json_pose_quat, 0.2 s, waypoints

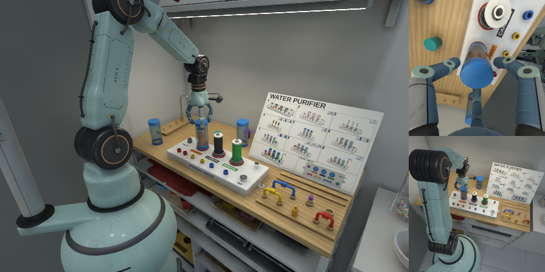R 302 -305 166, 1 -1 -100, -49 87 -1, 66, tips 0 -41 147, 36 20 147, -36 21 147. Base. Camera -599 -226 591, 87 -9 -48, -13 -99 -5
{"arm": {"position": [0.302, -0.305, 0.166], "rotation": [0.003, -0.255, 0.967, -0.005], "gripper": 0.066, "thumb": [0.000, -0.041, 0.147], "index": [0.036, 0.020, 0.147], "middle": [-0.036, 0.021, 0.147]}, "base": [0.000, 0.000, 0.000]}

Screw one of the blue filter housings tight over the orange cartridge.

{"arm": {"rotation": [0.003, -0.238, 0.971, -0.005], "gripper": 0.049, "thumb": [0.000, -0.031, 0.145], "index": [0.023, 0.013, 0.144], "middle": [-0.023, 0.014, 0.144]}}
